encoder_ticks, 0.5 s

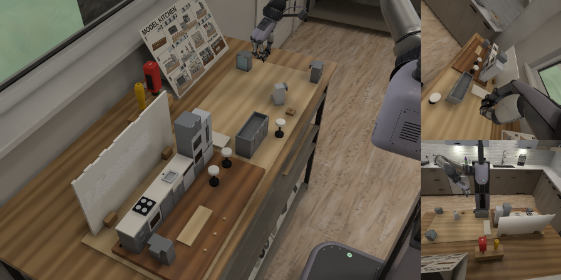R joints 132 49 53 92 -43 -61 -39, 507 -135 290, -6 -8 -100, 39 92 -9, 2, tips 13 31 104, 21 44 105, 4 49 105, -8 36 47. Torso joints 827. Base. Camera 103 910 993, 37 -62 -69, -88 -48 -4
3545,2601,2652,3091,1554,1349,1603,2,13,31,104,21,44,105,4,49,105,-8,36,47,827,0,0,2048

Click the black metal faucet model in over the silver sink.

3544,2596,2652,3091,1554,1350,1606,0,14,40,101,19,40,104,4,42,102,-8,36,47,827,10,40,2048
